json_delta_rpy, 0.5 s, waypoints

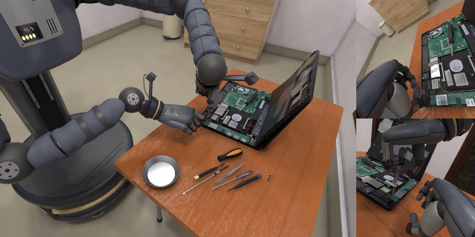R 519 150 544, 29 44 -85, 91 14 38, 17, tips 17 25 106, 17 69 107, 6 44 74, -10 40 66, -21 40 59. L 542 228 589, 0 5 -100, 34 -94 -4, 1, tips 18 -34 107, 19 -55 109, 6 -45 62, -10 -43 56, -22 -42 51. Camera 690 -290 1003, -34 65 -68, 87 49 3

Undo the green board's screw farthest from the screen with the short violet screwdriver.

{"right": {"position": {"x": 0.1, "y": 0.0, "z": 0.0}, "thumb": {"thumb_x": 0.1, "thumb_y": -0.5, "thumb_z": 0.8}, "index": {"index_x": -0.2, "index_y": 0.0, "index_z": -0.1}, "middle": {"middle_x": 0.0, "middle_y": 0.0, "middle_z": -0.4}, "ring": {"ring_x": -0.1, "ring_y": 0.3, "ring_z": -0.8}, "little": {"little_x": 0.3, "little_y": 0.1, "little_z": 0.1}}, "left": {"position": {"x": -1.3, "y": -0.1, "z": 10.3}, "rotation": {"roll": 0.0, "pitch": 0.0, "yaw": -7.3}, "grip": 0.00, "thumb": {"thumb_x": 0.1, "thumb_y": -10.0, "thumb_z": -5.0}, "index": {"index_x": 2.7, "index_y": 12.0, "index_z": -8.9}, "middle": {"middle_x": 0.0, "middle_y": 0.0, "middle_z": -1.0}, "ring": {"ring_x": -0.2, "ring_y": -0.2, "ring_z": -0.2}, "little": {"little_x": 0.0, "little_y": -1.0, "little_z": -1.0}}}
